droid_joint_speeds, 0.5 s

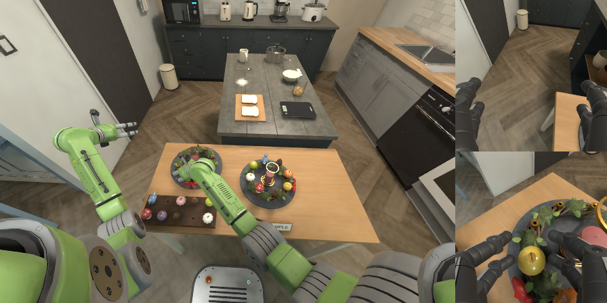R joints -41 5 41 51 24 -61 95, 549 250 908, 45 54 -70, 77 -64 0, 46, tips 18 -32 146, 18 30 147, -18 31 147, -18 -31 147. L joints 39 14 28 84 51 -92 94, 630 520 1089, 80 15 -58, 18 -98 0, 126, tips 18 74 147, 18 -74 147, -18 -74 147, -18 74 147. Torso joints 759. Base. Head 3 50. Camera 110 7 1600, 63 3 -77, 5 -100 0

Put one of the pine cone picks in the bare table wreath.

[0.00, 0.00, 0.00, 0.00, 0.00, 0.00, 0.00, 0.57, 0.000, -0.005, 0.000, 0.000, 0.002, 0.000, 0.000, 0.000, 0.000, 0.000, 0.000, 0.000, 0.00, 0.01, 0.03, 0.00, 0.01, -0.04, 0.03, 0.00, 0.000, 0.000, 0.000, 0.000, 0.000, 0.000, 0.000, 0.000, 0.000, 0.000, 0.000, 0.000, 0.000, 0.000, 0.000, 0.000, 0.00, 0.00]
